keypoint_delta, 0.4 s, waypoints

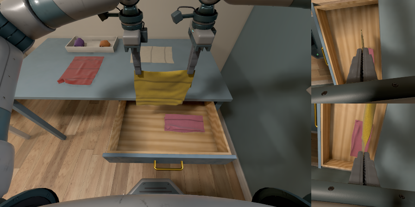R 142 325 425, 0 100 0, -1 0 100, 3. L -71 326 424, 0 100 0, -1 0 100, 2. Base. Head 0 52. Camera 1432, 0 79 61, 100 0 0

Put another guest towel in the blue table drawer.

R502500500 L502500500499500496499500505 B439408502
